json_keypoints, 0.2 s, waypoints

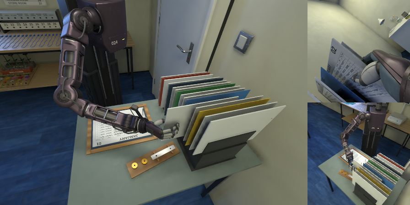R 592 -176 222, 56 81 18, 80 -58 11, 13, tips 12 27 104, 17 52 105, 3 52 105, -11 53 102, -23 53 92. Base. Camera 703 -518 660, -39 61 -70, 81 59 6
{"arm": {"points": [524.6, -273.5, 200.8, 578.7, -166.9, 220.5, 605.0, -186.0, 224.2], "thumb": [12.3, 26.6, 104.0], "index": [16.7, 51.8, 105.1], "middle": [3.0, 52.1, 105.2], "ring": [-10.7, 53.1, 101.9], "little": [-23.5, 53.0, 91.5]}, "base": [0.0, 0.0, 0.000]}

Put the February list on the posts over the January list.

{"arm": {"points": [548.4, -260.8, 193.4, 591.0, -150.3, 218.9, 618.4, -167.1, 224.7], "thumb": [12.3, 27.0, 104.0], "index": [16.8, 51.9, 105.1], "middle": [3.0, 52.2, 105.0], "ring": [-10.7, 52.8, 102.4], "little": [-23.6, 53.6, 91.5]}, "base": [0.0, 0.1, 0.001]}
